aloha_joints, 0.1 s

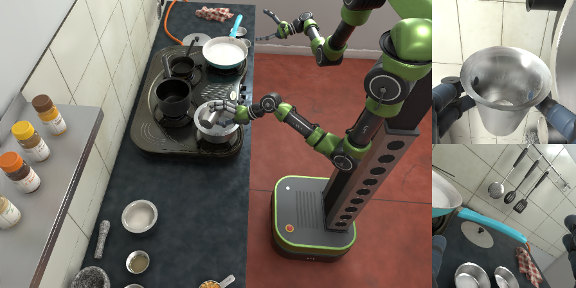R joints 79 11 77 66 -94 -42, 402 -665 133, 97 -24 5, -21 -70 68, 126, tips 0 -75 145, 12 74 147, -12 74 147. L joints -33 -5 110 -33 -66 40, 597 57 193, 99 10 1, 1 3 -100, 54, tips 0 36 145, 12 -36 147, -12 -35 146. Torso joints 766. Camera 499 973 1226, 6 -60 -80, -100 -9 0
[-0.569, -0.082, 1.921, -0.574, -1.150, 0.702, 0.43, 0.000, 0.036, 0.145, 0.012, -0.036, 0.147, -0.012, -0.035, 0.146, 1.370, 0.190, 1.341, 1.156, -1.644, -0.727, 1.00, 0.000, -0.075, 0.145, 0.012, 0.074, 0.147, -0.012, 0.074, 0.147, 0.766]

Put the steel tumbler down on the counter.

[-0.480, -0.094, 1.975, -0.329, -1.134, 0.684, 0.31, 0.000, 0.018, 0.141, 0.012, -0.021, 0.144, -0.012, -0.020, 0.143, 1.370, 0.191, 1.340, 1.156, -1.644, -0.727, 1.00, 0.000, -0.075, 0.145, 0.012, 0.074, 0.147, -0.012, 0.074, 0.147, 0.766]
